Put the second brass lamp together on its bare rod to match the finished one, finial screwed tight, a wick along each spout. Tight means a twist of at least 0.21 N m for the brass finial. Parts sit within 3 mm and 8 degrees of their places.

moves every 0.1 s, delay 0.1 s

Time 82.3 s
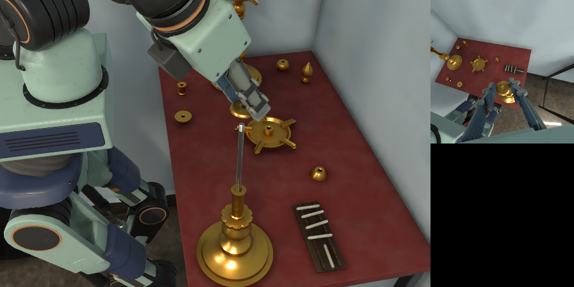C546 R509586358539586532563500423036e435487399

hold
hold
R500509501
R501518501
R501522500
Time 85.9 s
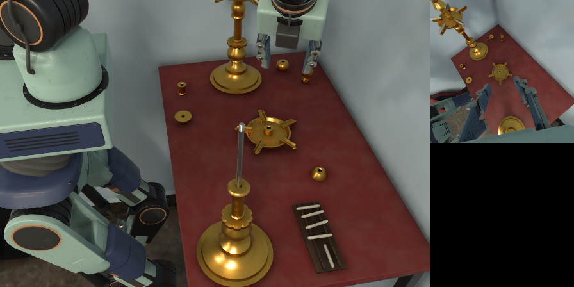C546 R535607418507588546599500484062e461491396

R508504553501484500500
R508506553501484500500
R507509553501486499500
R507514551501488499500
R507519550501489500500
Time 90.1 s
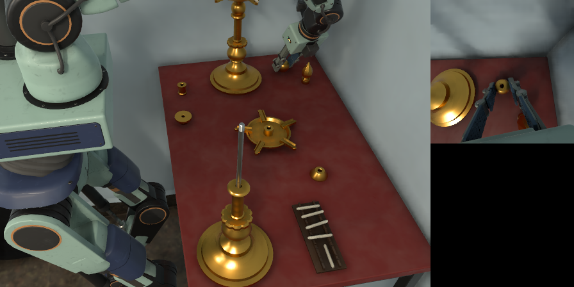C546 R551677511480587545591500542034e515558437

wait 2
R498483493500503501500
R496466485500506501500
R494458476500508500500
R490459468500508500500
R489462462500508501500
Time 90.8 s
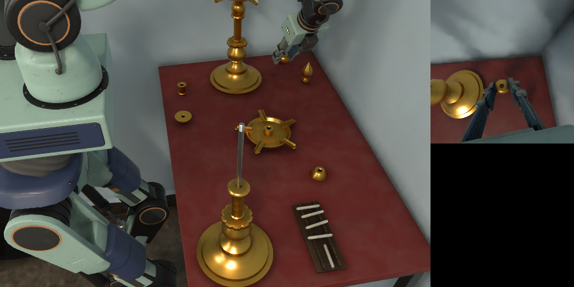C546 R548661501485587547595499531034e511538427

R489465460500508501500
R489468459500508501500e481460472
R488469458500508501500
R488470456500509501500
R489471455500509501500
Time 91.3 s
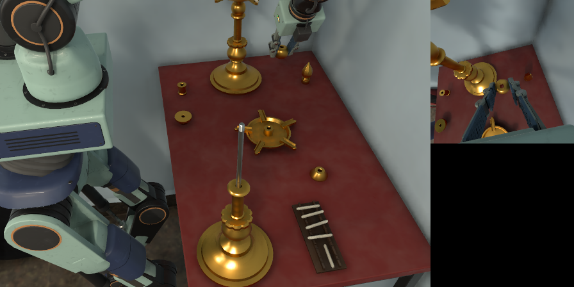C546 R542645481492587549599499517034e500516410

R490472455500509501500
R490473456500509501500
R490473455500510501500
R491473454500510501500
R491473454500510501500
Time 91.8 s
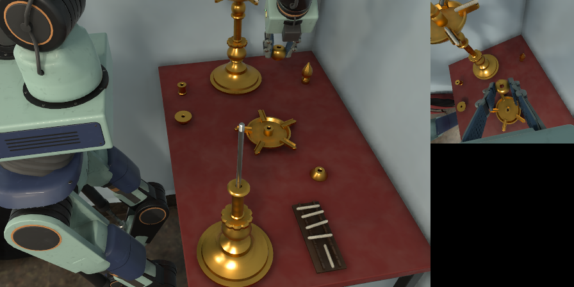C546 R536630456502587550600499498034e482501397

R491472454500511501500
R491471455500511501500
R492471456500510500500
R492471457500510500500
R492469456500510501500
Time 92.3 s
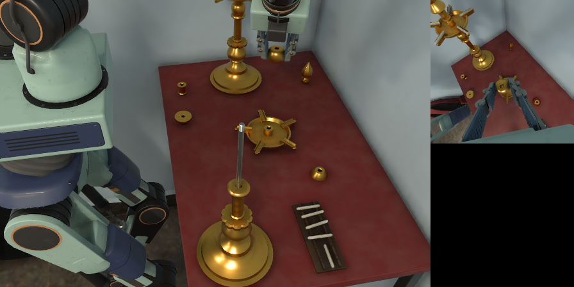C546 R531615431512586549597499477034e459490395

R492468457500510501500
R492469456500510501500
R490470455500510501500
R490472455500510500500
R490474454500511500500
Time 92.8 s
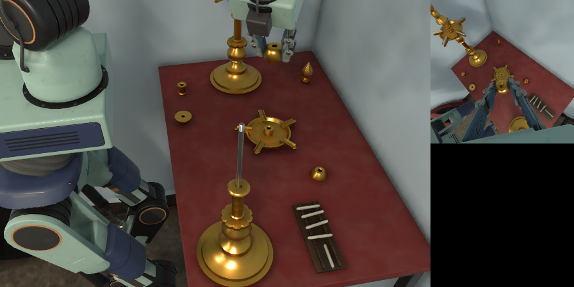C546 R525597405522586545590500457034e442487400

R488476451500511501500
R487481451500511501500
R486484449500511500500
R484488448500512500500
R484492449499512501500
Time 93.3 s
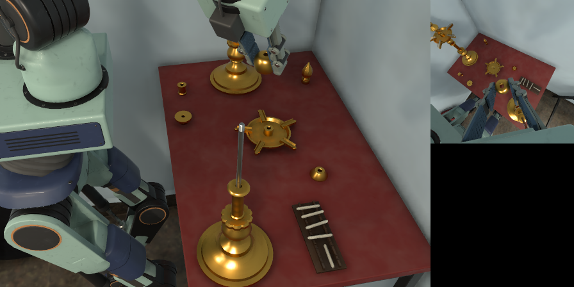C546 R518588381531586541580500440034e436486401

R484496451499512501500
R484498453500512500500
R488499467500510500500
R493500481499507501500
R498500491499504501500
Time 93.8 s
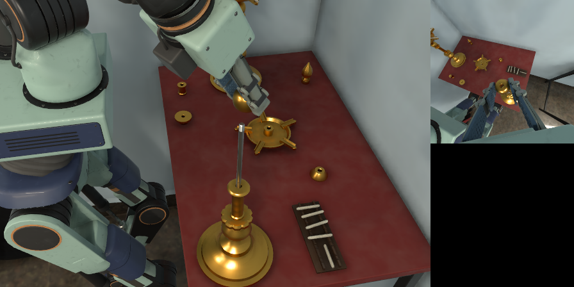C546 R509586358538586533565500424034e436487399

R499500495499502500500
hold
hold
hold
hold
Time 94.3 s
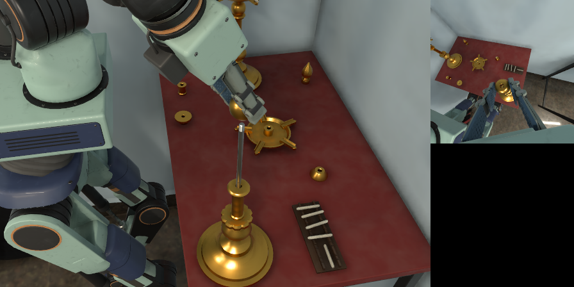C546 R509586357539587532564500423034e436486399

R500508500
R500518501
R500527500
R500533500500501500500
R500543500
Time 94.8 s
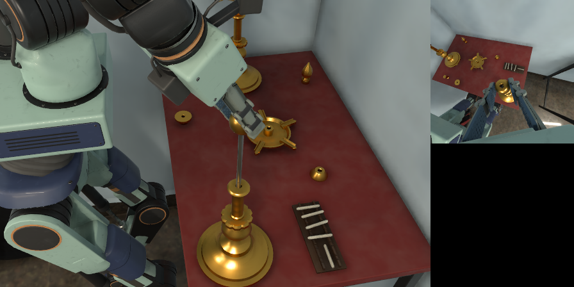C546 R509597357539587532564500423034e440487394

R500549500
R500550500
R500546500
R500535500
R500523500499500500520
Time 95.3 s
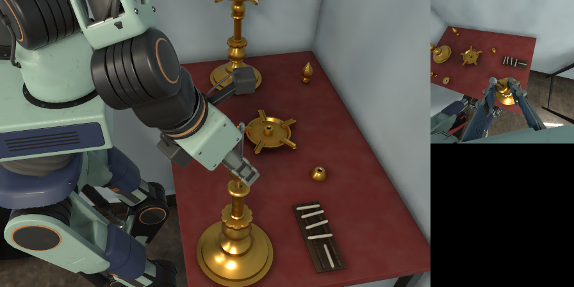C546 R509623357539586532564500423034e453492380

R500510500
R500503500
hold
hold
hold
R495484495500493500500
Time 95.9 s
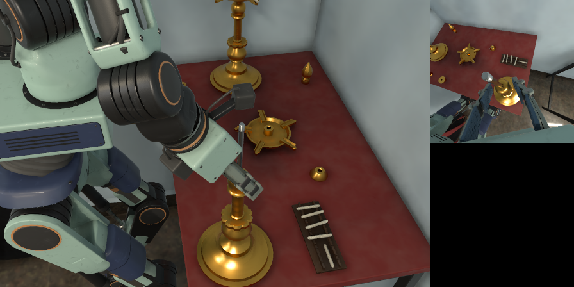C546 R509625357539587532564500423054e454493378

R493468491500486501500
R499459498499480501500
R509457511499475502500
R513464527498472502500
R512475540498471502514
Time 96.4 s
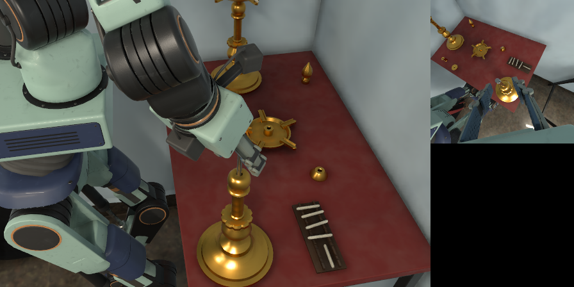C546 R510606358525588541585500448054e450490385

R506489548498473501500
R501500551498475501500
R496508550498477500500
R494514550499478500500
R492517549499478500500
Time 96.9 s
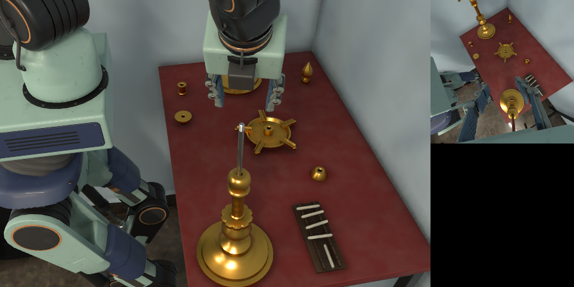C546 R511605385503590543600500494068e450489392

R490518547500476500500
R488523543501475500500
R486528539502477500500
R485533537502480500500
R484535534502484500500
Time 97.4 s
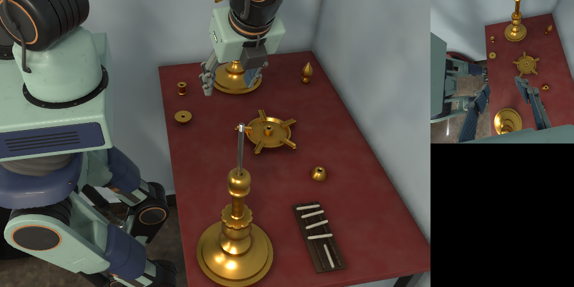C546 R505618409483590540593500538068e460491393

R483536533502487501500
R484536532502489501500
R483537532501489500500
R484536531501490500500
R483537532501490501500
